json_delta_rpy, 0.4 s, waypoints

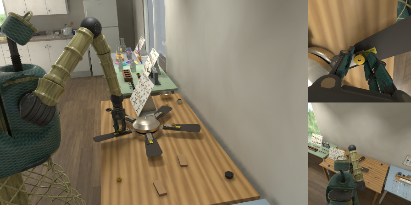R 574 -18 857, 1 1 -100, -66 75 0, 37. Base. Camera -87 -1488 1708, 50 78 -39, 83 -55 -4

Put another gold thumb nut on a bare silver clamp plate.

{"arm": {"position": {"x": 0.7, "y": 0.1, "z": 49.8}, "rotation": {"roll": -0.1, "pitch": 0.0, "yaw": 0.1}}}
